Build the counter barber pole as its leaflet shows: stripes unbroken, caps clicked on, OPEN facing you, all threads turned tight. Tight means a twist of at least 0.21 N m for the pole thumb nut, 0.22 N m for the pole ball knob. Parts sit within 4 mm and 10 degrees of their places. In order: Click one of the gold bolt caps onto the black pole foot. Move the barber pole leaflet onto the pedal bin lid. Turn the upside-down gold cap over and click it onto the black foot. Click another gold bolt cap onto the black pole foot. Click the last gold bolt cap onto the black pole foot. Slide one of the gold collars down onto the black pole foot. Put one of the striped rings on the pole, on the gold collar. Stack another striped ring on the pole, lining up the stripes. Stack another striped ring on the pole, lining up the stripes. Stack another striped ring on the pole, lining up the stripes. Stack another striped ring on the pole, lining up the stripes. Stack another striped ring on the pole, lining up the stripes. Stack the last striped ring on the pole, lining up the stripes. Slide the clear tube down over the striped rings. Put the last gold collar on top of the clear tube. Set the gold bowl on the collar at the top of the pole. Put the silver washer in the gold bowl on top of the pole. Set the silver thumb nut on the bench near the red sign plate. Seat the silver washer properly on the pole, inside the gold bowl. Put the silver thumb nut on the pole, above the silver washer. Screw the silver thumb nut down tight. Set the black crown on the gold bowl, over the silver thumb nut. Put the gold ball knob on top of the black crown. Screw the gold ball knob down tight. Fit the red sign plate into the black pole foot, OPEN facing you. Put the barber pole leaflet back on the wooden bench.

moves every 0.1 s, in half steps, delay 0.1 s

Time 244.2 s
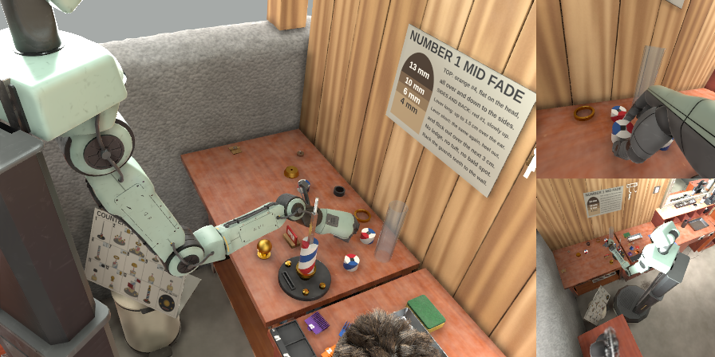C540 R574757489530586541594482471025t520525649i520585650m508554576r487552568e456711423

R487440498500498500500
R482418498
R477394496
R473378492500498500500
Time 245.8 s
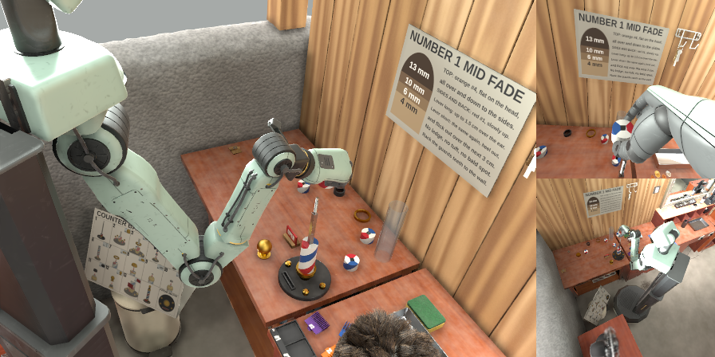C540 R544674451512586549598481508025t520525649i520585650m508554576r487552568e469708411

R478534482499504501500
R492530497
R500518500
hold
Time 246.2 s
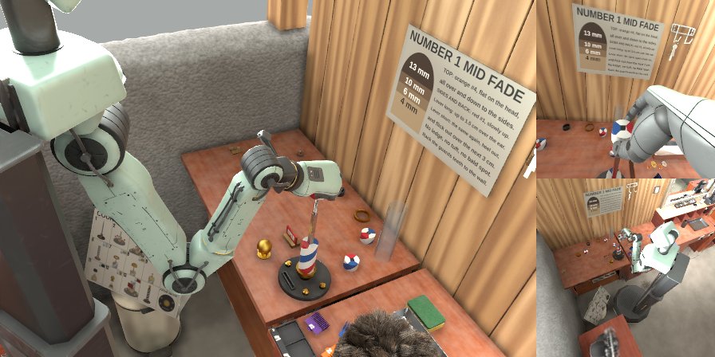C540 R541680449513586549598482507025t520525649i520585650m508554576r487552568e461711409

R501500499
hold
R500502500
R499510501500502500500
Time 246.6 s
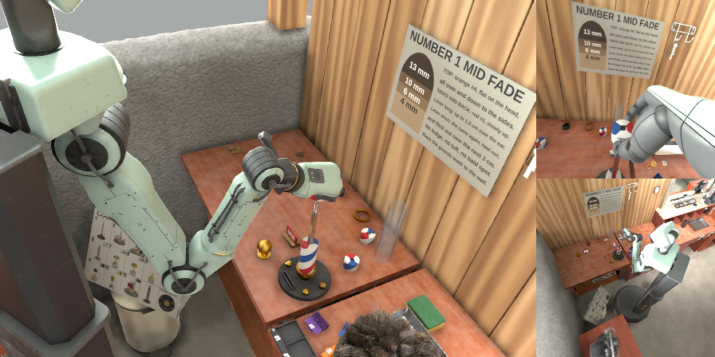C540 R542680449513586549598482507025t520525649i520585650m508554576r487552568e461712409

R499520501500504500500
R499526501501504499500
R499532501
R497542500
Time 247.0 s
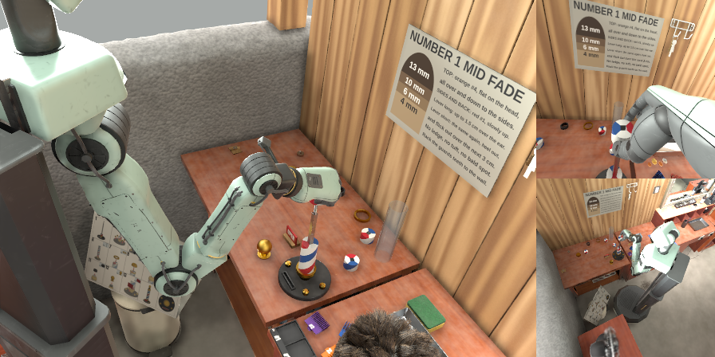C540 R542685449514586549598481504025t520525649i520585650m508554576r487552568e454714409

R500548500
R500544500
R500534500t502511498i501490498r500500499
R500530500
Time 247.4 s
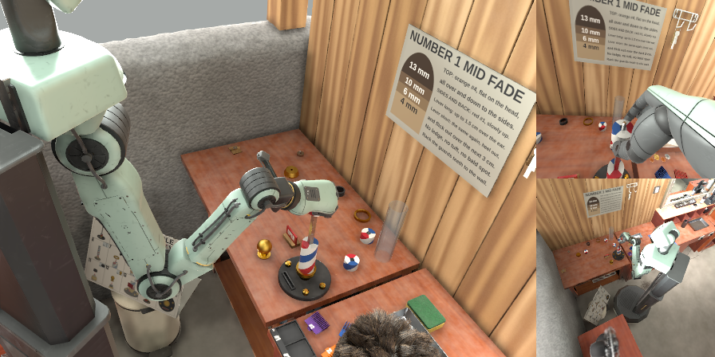C540 R541694449514586549598481505025t520525649i520585650m508554576r487552568e447715408

R500530500
R500530500
R500530500
R500530500
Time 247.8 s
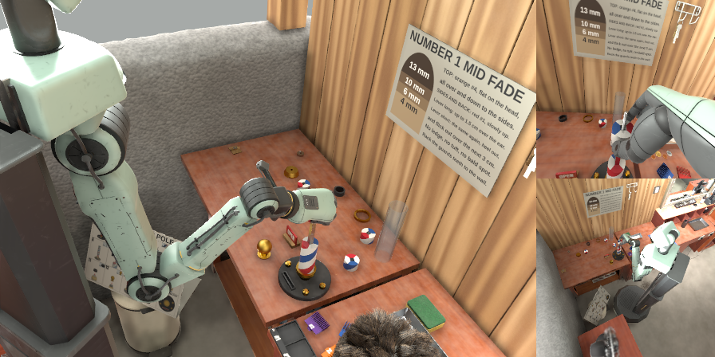C540 R542701449514586549598481505025t521525649i520585650m508554576r487552567e441716407

R500530500
R499530501
R500530500
R500530500
